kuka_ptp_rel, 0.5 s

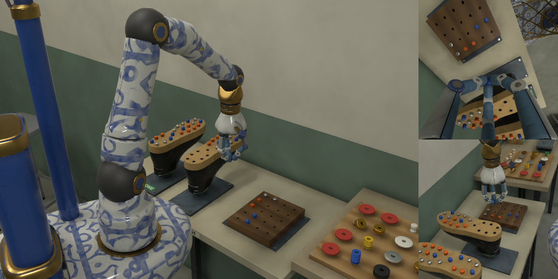R joints -35 17 -14 114 5 50 -124, 429 157 194, 0 -1 -100, -79 61 0, 8, tips 0 -11 146, 10 6 147, -11 6 146. Torso joints 537. Base. Camera -112 -859 862, 37 80 -47, 90 -43 -2

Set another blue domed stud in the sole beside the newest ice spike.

PTP_REL {A1 -11.00, A2 4.57, A3 1.70, A4 -9.23, A5 -0.03, A6 4.62, A7 13.36}
GRIP(0.0)
